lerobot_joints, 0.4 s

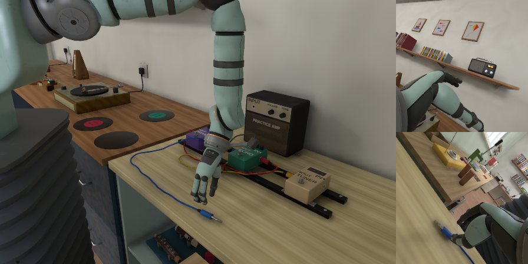R joints 31 103 -120 103 -57 41 -14, -43 -520 819, 0 0 -100, -78 63 0, 23, tips 13 22 104, 18 57 105, 3 57 105. L joints 29 43 -23 118 66 -20 65, 484 69 1176, 12 -98 -14, -91 -5 -41, 81, tips 13 10 103, 18 -89 104, 3 -89 105. Torso joints 318. Camera -629 -482 1234, 92 -2 -39, -2 -100 0
{"right_j1.pos": 31.2, "right_j2.pos": 103.3, "right_j3.pos": -120.1, "right_j4.pos": 103.4, "right_j5.pos": -56.7, "right_j6.pos": 40.6, "right_j7.pos": -13.8, "right_grip.pos": 28, "right_thumb_x.pos": 12.6, "right_thumb_y.pos": 21.8, "right_thumb_z.pos": 104.2, "right_index_x.pos": 17.6, "right_index_y.pos": 57.0, "right_index_z.pos": 105.3, "right_middle_x.pos": 3.5, "right_middle_y.pos": 57.2, "right_middle_z.pos": 105.0, "left_j1.pos": 28.9, "left_j2.pos": 42.9, "left_j3.pos": -22.9, "left_j4.pos": 117.7, "left_j5.pos": 65.9, "left_j6.pos": -19.8, "left_j7.pos": 65.5, "left_grip.pos": 100, "left_thumb_x.pos": 12.7, "left_thumb_y.pos": 10.3, "left_thumb_z.pos": 103.3, "left_index_x.pos": 17.8, "left_index_y.pos": -89.0, "left_index_z.pos": 104.3, "left_middle_x.pos": 3.4, "left_middle_y.pos": -89.5, "left_middle_z.pos": 105.3, "t1.pos": 317.9}

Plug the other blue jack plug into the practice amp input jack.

{"right_j1.pos": 28.4, "right_j2.pos": 97.5, "right_j3.pos": -119.1, "right_j4.pos": 99.4, "right_j5.pos": -52.1, "right_j6.pos": 37.9, "right_j7.pos": -14.5, "right_grip.pos": 28, "right_thumb_x.pos": 12.6, "right_thumb_y.pos": 21.9, "right_thumb_z.pos": 104.2, "right_index_x.pos": 17.2, "right_index_y.pos": 57.7, "right_index_z.pos": 105.3, "right_middle_x.pos": 3.6, "right_middle_y.pos": 56.7, "right_middle_z.pos": 105.2, "left_j1.pos": 28.9, "left_j2.pos": 42.9, "left_j3.pos": -22.9, "left_j4.pos": 117.7, "left_j5.pos": 65.9, "left_j6.pos": -19.8, "left_j7.pos": 65.5, "left_grip.pos": 100, "left_thumb_x.pos": 12.7, "left_thumb_y.pos": 10.2, "left_thumb_z.pos": 103.3, "left_index_x.pos": 17.8, "left_index_y.pos": -89.0, "left_index_z.pos": 104.3, "left_middle_x.pos": 3.4, "left_middle_y.pos": -89.4, "left_middle_z.pos": 105.3, "t1.pos": 317.9}
